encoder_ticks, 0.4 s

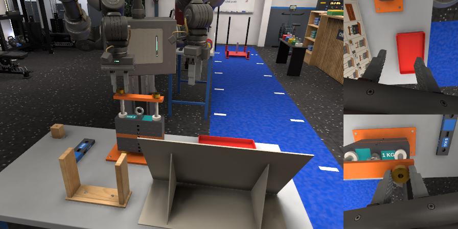R joints 138 8 -133 105 -45 37 -165, 498 -112 285, 0 0 -100, -18 -98 0, 29. L joints 134 11 -129 91 -61 43 -142, 550 148 324, 0 0 -100, -79 61 0, 50. Torso joints 775. Base. Camera 1349 -107 591, -88 19 -44, 21 98 1
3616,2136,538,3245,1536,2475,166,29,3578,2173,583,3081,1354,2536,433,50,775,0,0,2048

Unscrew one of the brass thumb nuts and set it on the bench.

3672,2178,572,3279,1492,2513,293,24,3576,2144,589,3070,1365,2545,401,50,775,0,0,2048
